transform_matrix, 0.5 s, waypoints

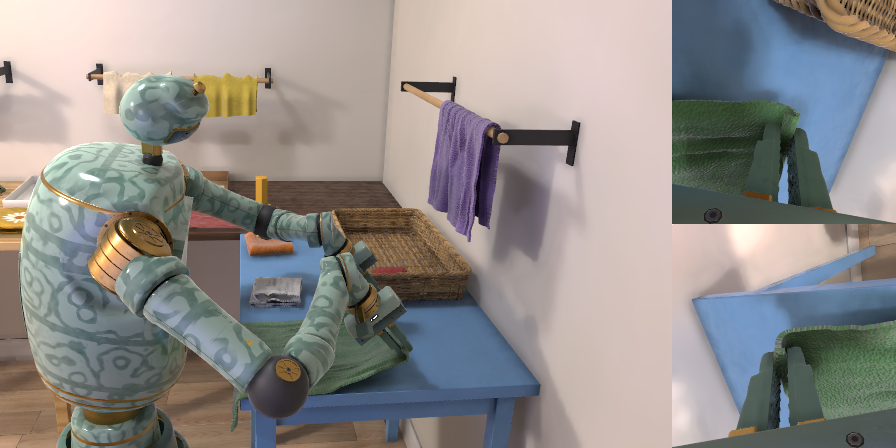R 588 -151 77, 64 1 -77, -77 1 -64, 8. L 585 98 76, 64 -1 -77, 77 0 64, 8. Base. Camera 263 -1225 715, 16 93 -33, 99 -15 4
right matrix: 0.003 -0.765 0.644 0.588 -1.000 0.007 0.013 -0.151 -0.014 -0.644 -0.765 0.077; gripper: 0.008
left matrix: 0.006 0.767 0.642 0.585 1.000 -0.001 -0.008 0.098 -0.005 0.642 -0.767 0.076; gripper: 0.008
base: 0.000 0.000 0.000

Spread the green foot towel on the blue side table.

right matrix: 0.000 -0.760 0.650 0.626 -1.000 0.008 0.009 -0.142 -0.012 -0.650 -0.760 0.071; gripper: 0.006
left matrix: 0.006 0.761 0.649 0.624 1.000 -0.001 -0.008 0.107 -0.005 0.649 -0.760 0.069; gripper: 0.006
